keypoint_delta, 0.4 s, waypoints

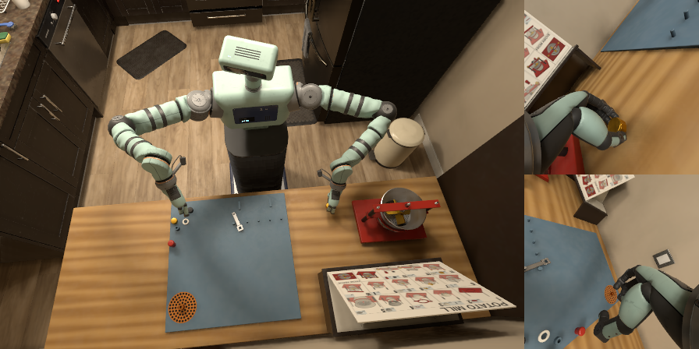R -290 921 311, -14 99 -4, 51 3 -86, 28, tips 13 12 90, 13 67 92, 5 36 62. L 283 1175 400, 0 100 0, 9 0 100, 21, tips 13 -22 104, 18 -56 106, 3 -55 105. Base. Camera 1207, -1 90 43, 100 1 0

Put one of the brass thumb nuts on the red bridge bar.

R500500500497500505502500497t500500500i500500500m500500500 L519412491496500485503500514t501491498i500508498m500502499 B500500500
